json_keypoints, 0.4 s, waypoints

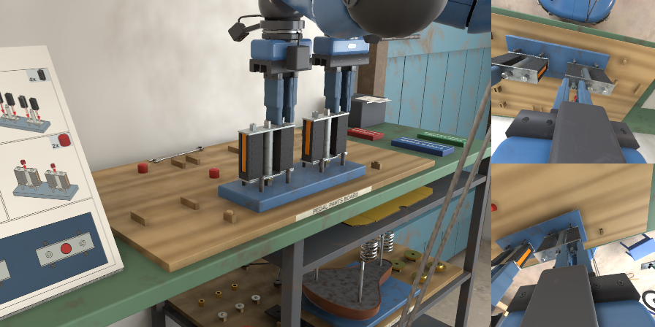R 415 -105 143, 0 0 -100, -15 -99 0, 17. L 417 45 144, 0 0 -100, 0 100 0, 18. Base. Camera -136 627 311, 70 -64 -30, -67 -74 1
{"right": {"points": [414.4, -104.8, 263.2, 417.5, -86.7, 143.2, 411.9, -123.6, 143.3]}, "left": {"points": [418.0, 44.4, 263.5, 417.5, 63.6, 143.5, 417.4, 25.5, 143.5]}, "base": [0.0, 0.0, 0.000]}

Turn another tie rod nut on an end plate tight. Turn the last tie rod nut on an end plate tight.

{"right": {"points": [414.9, -105.4, 263.7, 401.2, -92.5, 143.7, 428.2, -118.4, 143.7]}, "left": {"points": [416.3, 45.9, 263.6, 400.1, 57.1, 143.7, 430.6, 35.6, 143.4]}, "base": [-0.1, 0.0, 0.000]}
